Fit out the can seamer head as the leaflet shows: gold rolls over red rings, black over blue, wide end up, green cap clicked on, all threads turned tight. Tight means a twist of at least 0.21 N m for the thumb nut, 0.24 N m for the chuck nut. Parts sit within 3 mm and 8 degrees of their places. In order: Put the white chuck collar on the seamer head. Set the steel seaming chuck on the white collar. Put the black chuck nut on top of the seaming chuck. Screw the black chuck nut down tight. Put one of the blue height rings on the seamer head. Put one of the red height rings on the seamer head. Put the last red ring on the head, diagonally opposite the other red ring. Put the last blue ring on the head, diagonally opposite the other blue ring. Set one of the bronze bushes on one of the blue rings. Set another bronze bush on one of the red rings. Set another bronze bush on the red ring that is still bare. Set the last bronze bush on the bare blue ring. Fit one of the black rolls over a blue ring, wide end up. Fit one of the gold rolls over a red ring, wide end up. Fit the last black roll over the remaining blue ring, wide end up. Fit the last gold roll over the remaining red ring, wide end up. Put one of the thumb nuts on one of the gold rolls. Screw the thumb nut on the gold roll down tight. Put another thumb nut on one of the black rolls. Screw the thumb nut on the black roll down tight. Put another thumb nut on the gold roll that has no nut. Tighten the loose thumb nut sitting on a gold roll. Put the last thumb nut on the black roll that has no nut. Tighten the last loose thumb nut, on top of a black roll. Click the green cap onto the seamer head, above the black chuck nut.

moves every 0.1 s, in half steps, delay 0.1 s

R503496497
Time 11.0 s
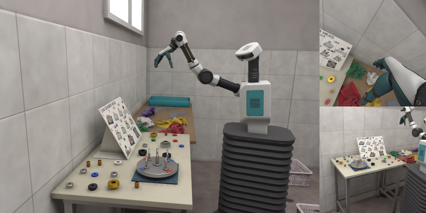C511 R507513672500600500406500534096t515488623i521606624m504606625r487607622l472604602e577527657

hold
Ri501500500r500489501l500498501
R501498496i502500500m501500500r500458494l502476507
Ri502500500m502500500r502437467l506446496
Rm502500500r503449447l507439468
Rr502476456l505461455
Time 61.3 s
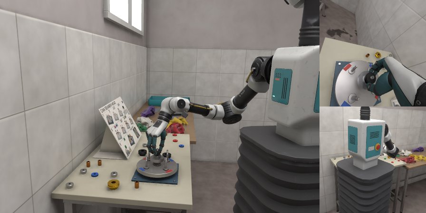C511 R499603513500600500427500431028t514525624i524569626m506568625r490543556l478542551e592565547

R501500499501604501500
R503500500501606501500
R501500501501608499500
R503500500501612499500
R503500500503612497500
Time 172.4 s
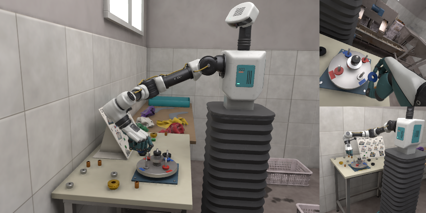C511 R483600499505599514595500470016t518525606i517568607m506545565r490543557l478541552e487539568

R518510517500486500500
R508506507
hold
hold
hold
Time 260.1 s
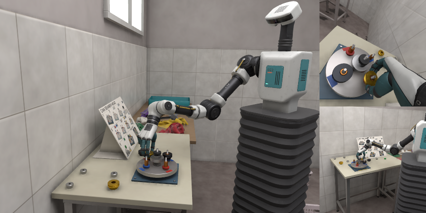C511 R490611525499600499457499410040t515519624i524574625m507574626r490542556l478542551e572567578

Rt500503500i500499500m500498500
Rt500499500i500501500m500501500r500499500
Rt500497500i500503500m500503500r500499500
Rt500495500i500505500m500505500
Rt500494500i500506500m500507500r500499504l500498503
R504496500t500497500m500504500l500499503
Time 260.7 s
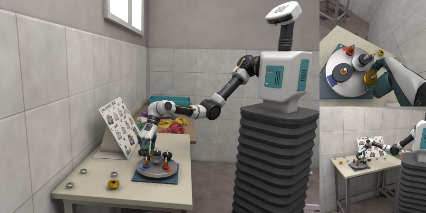C511 R490611525499600499457499410047t515515624i524577625m507577626r490542556l478542551e571567578

Rr500499507l501498506
Rl501500504
Ri499500500r500500504l500500503
R503494499r500500502l500500502
R503484499r500500502
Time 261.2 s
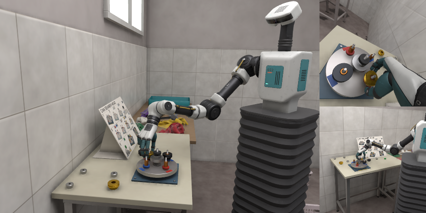C511 R490611525499600499457499410054t515512624i524581625m507582626r490540564l478540557e572567578

R503472499
R502454501l500500501
R502442505t500498500i500502500m499502499
R499450519l501499501
R492470538503500499500m500502500
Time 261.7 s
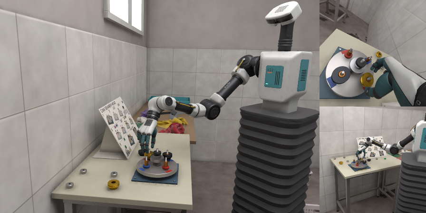C511 R490603525499600499457499410054t515512624i523581625m507582625r490540566l478540559e571567579

R486494567
R479508590
R475516608
R474516610
R476518604
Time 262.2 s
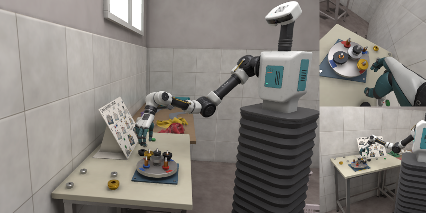C511 R485602543500600500457500410058t515511624i523583625m507584625r490540566l479539559e567565593

R480520595
R486520565
R492522538
R499518515
R500512504
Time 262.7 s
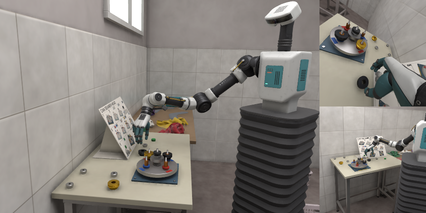C511 R480609563500600500457500410058t515511624i523583625m507584625r490540566l479539559e565562606

hold
hold
hold
R504496500
hold
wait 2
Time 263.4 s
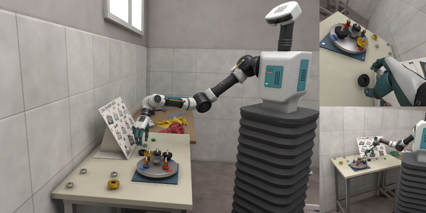C511 R480611564500600500457500410058t515511624i523583625m507584625r490540566l479539559e565562606

R504504500
R505514498
R505528498500498500500
R503536497
R503538499
R504536500
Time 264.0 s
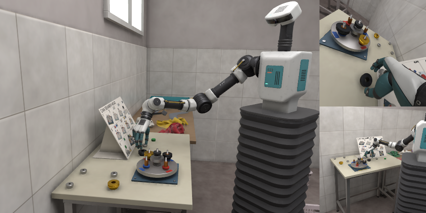C511 R480616564500600500458500409058t515511624i523583625m507584625r490540566l479539559e565563604

R504528500
R504520500t500507500i500494500m500494500
R502510501t500513500i500488500m500488500
R502504501i500488500m500488500
R503500499t501500500i501500500m500499500
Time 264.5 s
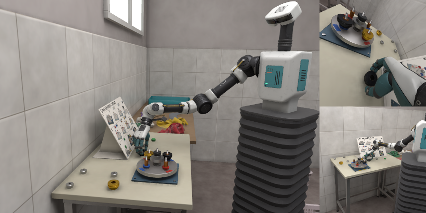C511 R480624564500600500458500409042t515518624i524575625m507576626r490540566l479539559e565563601

Rt500503499i500501500m500500499r500500499l500500499
Rt501508498i499499499m499498498r500500497l500500497
Rt500510498i499496499
Rt500511499i499494499m500494499r500500497l501500497
Rr500500497l501501498
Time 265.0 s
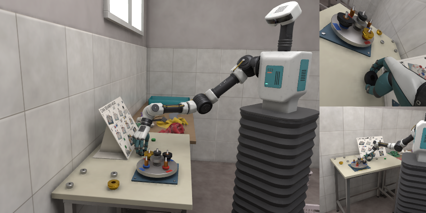C511 R480625564500600500458500409041t515519624i523575625m506576625r490540563l479539557e565563601

Rl501501498
Rm500494499r500500497l500500498
Rl500500498
R502490501r500501497l500500498
R504478501
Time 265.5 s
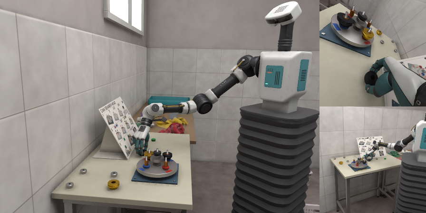C511 R480624564500600500458500409040t515519624i523575625m506575625r490540559l479540553e565563601

R507456503500498500500t500511498l500501498
R512430507500492500500r499501498
R526418521500480500500
R548428537498464499500
R566446552498450499500r500502499l500501500
